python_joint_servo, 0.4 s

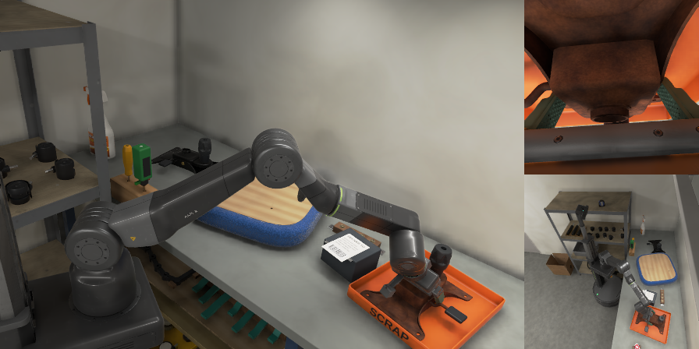R joints 24 67 42 30 43 -52, 808 -304 959, 61 11 -79, -18 98 0, 105. Torso joints 533. Base. Camera -21 -822 1711, 45 76 -47, 88 -46 9
arm.servo_j([0.412, 1.165, 0.725, 0.531, 0.748, -0.900])
arm.gripper.move(0.105)
torso.move(0.533)
base.move(0.000, 0.000, 0.000)

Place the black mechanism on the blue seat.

arm.servo_j([0.422, 1.122, 0.768, 0.537, 0.753, -0.912])
